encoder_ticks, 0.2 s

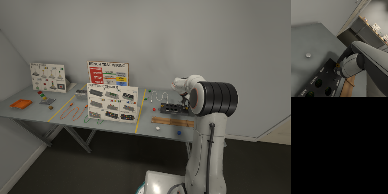R joints -2 30 94 -64 69 88, 682 -106 926, 1 -2 -100, 18 -98 2, 10, tips 22 43 177, 22 86 178, 10 64 98, -14 59 89, -31 57 80. Torso joints 504. Base. Head 8 41. Camera 25 168 1578, 75 11 -66, 14 -99 0
2021,2390,3113,1318,2839,3046,10,22,43,177,22,86,178,10,64,98,-14,59,89,-31,57,80,504,0,0,2048,2140,2514

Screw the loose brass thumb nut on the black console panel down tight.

2021,2390,3112,1318,2839,3045,13,18,41,176,26,89,177,10,64,97,-14,59,89,-31,57,80,503,0,0,2048,2138,2514
